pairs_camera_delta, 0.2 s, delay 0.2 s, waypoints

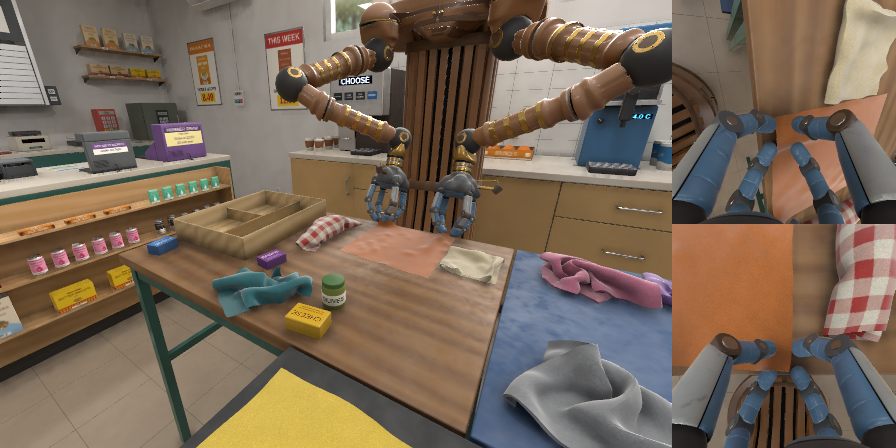R 164 -24 1071, -22 98 -1, -22 -4 97, 35, tips 0 -27 179, 28 0 179, 0 27 179, -27 0 178. L 355 18 949, -22 98 -1, 22 4 -97, 35, tips 0 27 179, 27 0 178, 0 -27 179, -27 0 179. Base. Camera 391, -2 -93 -36

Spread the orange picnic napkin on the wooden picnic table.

R: position x=+6 y=-2 z=+6 rotation rx=+0.9 ry=+0.2 rz=-0.7 grip=+12 thumb thumb_x=+0 thumb_y=-6 thumb_z=+0 index index_x=+6 index_y=+0 index_z=+0 middle middle_x=+0 middle_y=+6 middle_z=+0 ring ring_x=-6 ring_y=+0 ring_z=+0 | L: position x=+4 y=-3 z=+7 rotation rx=+0.9 ry=+0.2 rz=-0.6 grip=+12 thumb thumb_x=+0 thumb_y=+6 thumb_z=+0 index index_x=+6 index_y=+0 index_z=+0 middle middle_x=+0 middle_y=-6 middle_z=+0 ring ring_x=-6 ring_y=+0 ring_z=+0 | base forward=+0 left=+0 turn_left=+0.0
